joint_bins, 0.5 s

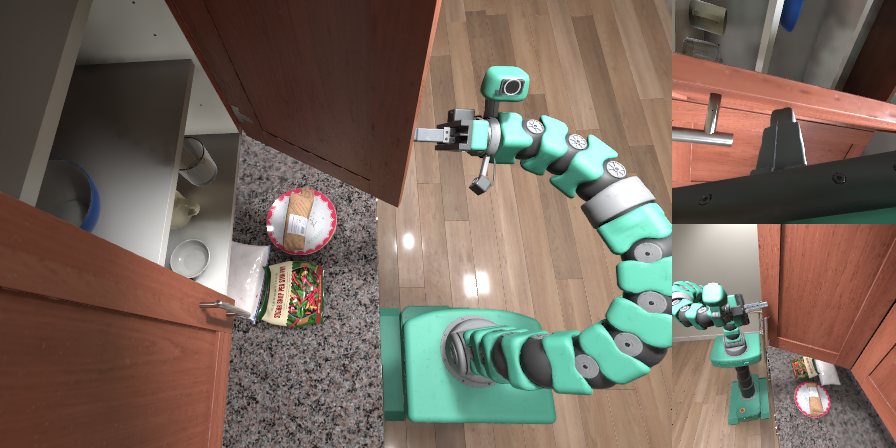R joints -8 -3 23 27 56 24 -36, 363 219 1607, -2 98 18, -49 -17 86, 0. Torso joints 429. Camera 0 289 2186, 33 8 -94, 0 -100 -8

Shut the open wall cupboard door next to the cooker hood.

98 112 127 143 148 105 115 0 128
